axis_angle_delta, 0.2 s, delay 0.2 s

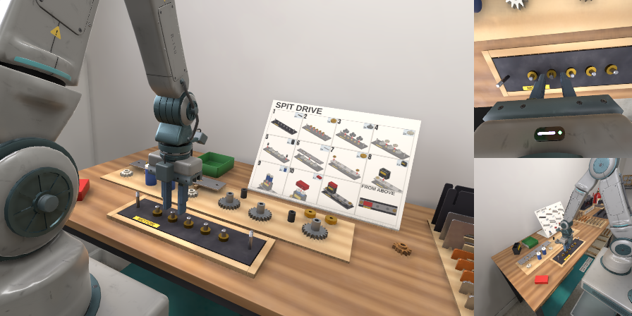R 395 38 900, 1 0 -100, 0 -100 0, 30. Base. Camera -69 -311 1220, 87 38 -32, 43 -90 9

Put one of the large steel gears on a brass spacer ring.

position: 5.2 -5.7 4.0; gripper: 3.3
base: 0.0 0.0 0.0
